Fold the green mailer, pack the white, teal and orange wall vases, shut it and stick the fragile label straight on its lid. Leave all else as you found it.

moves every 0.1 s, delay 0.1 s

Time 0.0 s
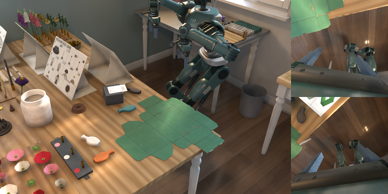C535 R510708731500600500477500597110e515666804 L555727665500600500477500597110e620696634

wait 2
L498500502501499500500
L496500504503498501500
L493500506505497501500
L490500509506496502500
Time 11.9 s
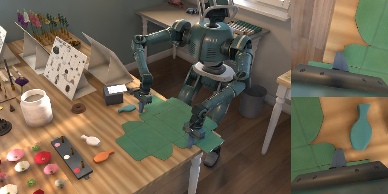C535 R488779604483598487437499577000e486702681 L553779527484598486436500577000e622708576

R506503493 L494502506
R506499493 L494499505
R506494493498499498500 L494494505502501501500
R508483491495499496500 L492482508504501504500
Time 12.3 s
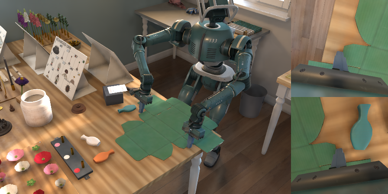C535 R488779603483598488437498578000e487702680 L553779528485598485435502576000e622708576

R512472488491499494500 L489473513507501507500e505488497
R517470483489499491500 L484472519511501509500
R521476479489499490500 L480478523512501510500
R523486475491499491500 L477488526510501508500
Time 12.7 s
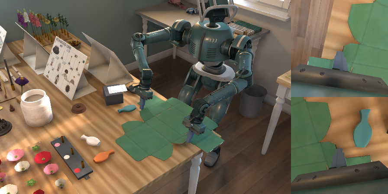C535 R490770600489597480437509577000e485699683 L550768530478597493436491576000e624704575

R523494474493500494500 L477495526507501505500
R521496475 L479496525
R521500477499500499500 L480500524
R519507478502499501500 L481507522499500499500e488497503
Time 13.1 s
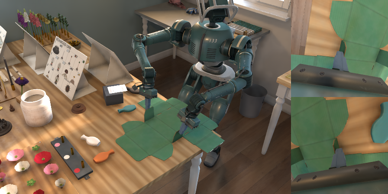C535 R500765590497595470438522576000e488699678 L541765541471596503438478575000e623704576

R517513479503500502500 L483513521497500498500
R515518482503500503500 L485518518497500498500
R512521486502500503500 L488521515497500498500
R508522491502500502500 L492522510498500498500
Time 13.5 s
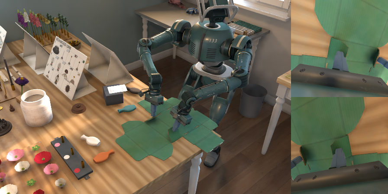C535 R507770581495596474438517576000e497702667 L534770550473596500437482576000e618704577

R504518495 L496518505498500498500
R502509498501500501500
R500495499 L500496500
R499476501501500501500 L501476499499500499500
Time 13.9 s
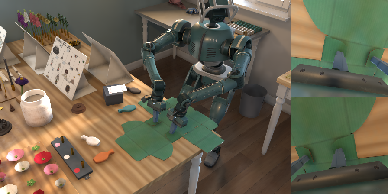C535 R509777578493597476437514577000e502706663 L532776553475597497437486576000e615707578

R499457504502500502500 L504456498498500498500
R505455515503500502500 L515453500497500498500e516471494
R511464526503500502500 L529462501498500498500e530471492
R516477537503500501500e482476522 L541473504
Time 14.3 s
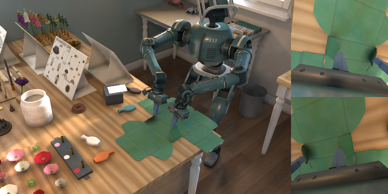C535 R511761582490597479437510577000e498695666 L536760553478597494436491577000e622695576

R520491545503500499500e480482526 L548484508500500499500
R521499549504500498500 L552492509501500497500
R520503552505500498500 L554498509502500496500
R520505552505500497500 L555503509502500495500
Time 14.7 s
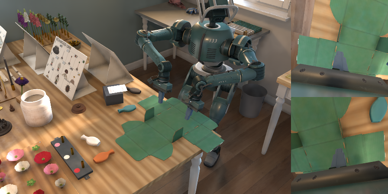C535 R518756599491598482437508577000e492689675 L554753555480598493436492577000e639691574

R519505553505500497500 L556507509502500494500
R517508552506499497500 L554512510503501493500
R514512553508499496500 L553517509503501491500
R511515552509500496500e488504522 L551520508503500490500
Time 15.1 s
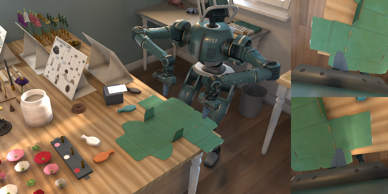C535 R526758620494599489436505577000e485688685 L577755559487599496436495577000e658692575

R508515547508500496500e491504519 L545520508504500491500
R505510530505500497500 L529514505503501494500
R502506514503500498500 L513507502
L502502500500500499500
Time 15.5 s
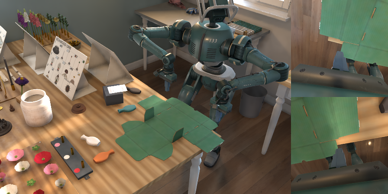C535 R530764639499600499436501577000e481690693 L596763562499600500436499577000e669695577

R500501501501500500500
L500500500
hold
R500502499 L500502500
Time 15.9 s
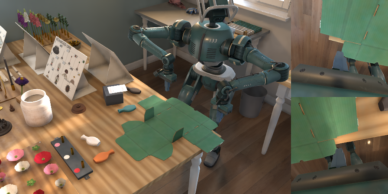C535 R530764640500600500437500577000e481691693 L597764562500600500436500577000e669695578

R501512499 L499512500
R501523499 L498523501e495503498
R500528499 L498528501
R500528499 L498527501
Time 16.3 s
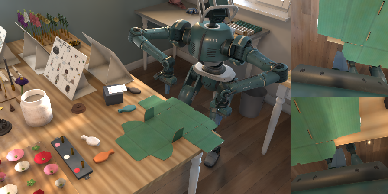C535 R531771640500600500436500577000e481693692 L596770562500600500436500577000e668696577

R501524499 L498524501
R501518498 L499519501
R502509497 L498510502
R503503497 L497503504
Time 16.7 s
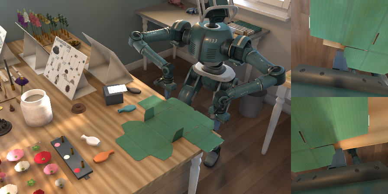C535 R531780639500600500436500577000e482699690 L595780563500600500436500577000e665699576

R505503495 L496500504
R505503494 L495499505
R505499494 L495496505
R506494494 L495491505
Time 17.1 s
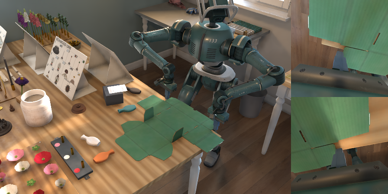C535 R531780639498600502437498577000e482699688 L595780563501600499436502577000e664700576

R508483491495499495500 L493481508505500504500
R511473488491499492500 L490474513508500507500
R515472483488500491500e495490512 L485473518510501509500
R518476478488500490500 L482478522512501510500e505496502
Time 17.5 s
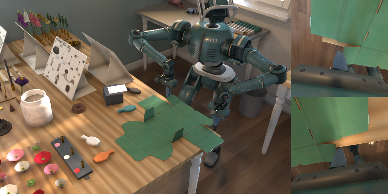C535 R533772637504600495436506577000e482697691 L593771565496600505436494576000e667698576

R521484473490500491500 L479487525510500509500e499497500
R521492473494500494500 L478493524507500506500
R521495476 L479496524
R520501478 L481500523501500500500
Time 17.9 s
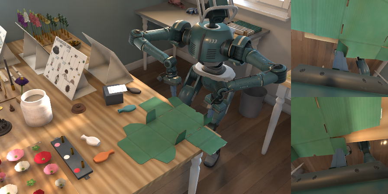C535 R541766626513598484438521575000e482696689 L585765576486598517438478575000e666697576

R519507478501500501500 L482507521499500499500
R517512480502500502500 L483512520498500498500
R515518483502500502500 L485518518497500498500
R512522486503500502500 L488522515497500498500
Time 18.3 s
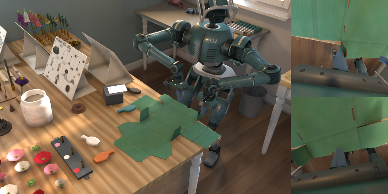C535 R549770617512598486437518576000e489698676 L577769585488598515437481576000e658697574

R507521490502500502500 L492522510497500498500e483504497
R503518495501500502500 L496518505498500498500e488503498
R501508498e502503496 L498508502e494501499
R501496500501500501500 L500496500
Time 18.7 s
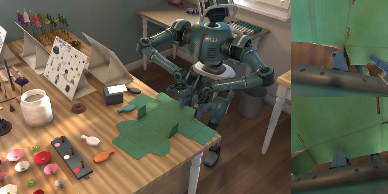C535 R552778613509599489437514576000e495701669 L574777589491599511437486576000e650699573

R499476501 L501474498498500499500
R498462503502500502500 L500458498
R499457508503500502500 L488461500500500500500
R503459513503500502500 L473474502503500502500
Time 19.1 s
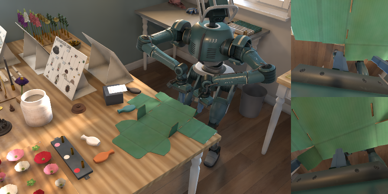C535 R552767614507599491437511577000e495697669 L573765588492599509437488576000e651695573

R507465522502500502500 L459491505506500505500e469498499
R511474531502500501500 L452505508508500507500
R508490536502500501500 L449510509509500508500
R504507535503500502500e496495507 L448511509510500509500
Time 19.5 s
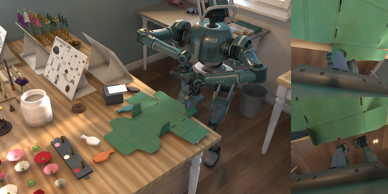C535 R555753625505600494437508577000e494687672 L555763591485597519438476575000e640694573

R499524523504500503500 L450510509510500509500
R496533509505500504500 L455510508508500508500
R497525503 L470507504505499505500
R498511501 L487503501
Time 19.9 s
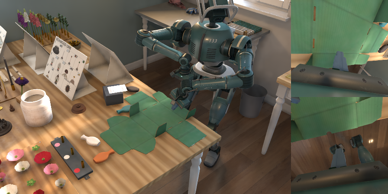C535 R555763633500600500436500577000e493689673 L535767595474591532442459570000e625703575

R500503500 L498500500500500501500
hold
hold
L500500500
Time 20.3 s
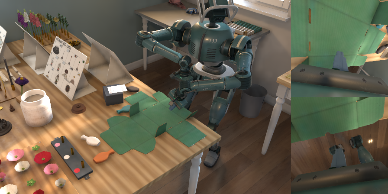C535 R555765633500600500436500577000e493691672 L534767595473591533442458570000e623705576

R497500502 L496500502
R481500507 L479500510e477499507
R464500513 L460500520e460499514
R456500516 L451500525500501500500e452501520
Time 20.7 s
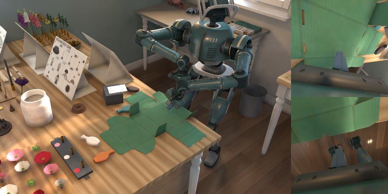C535 R549764635500600500436500577000e491690675 L527767598473591533442458570000e619705577

R460500515 L456501522
R476499509 L472498513
R489500504 L489500506
hold
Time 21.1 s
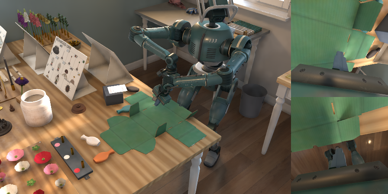C535 R535765641501600500436501577000e482691690 L512767606474591533443458570000e601706585

hold
hold
R501499512 L497500501
R501498521 L495500502
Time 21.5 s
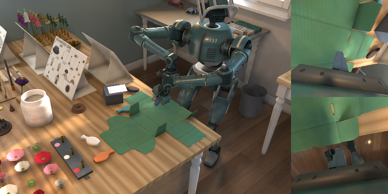C535 R535764641500600500436500577000e482691691 L512767606473591533443458570000e601706585

R493499514 L496500503
R487501501
R488502496 L500501500500499500500
R493501497 L500500500
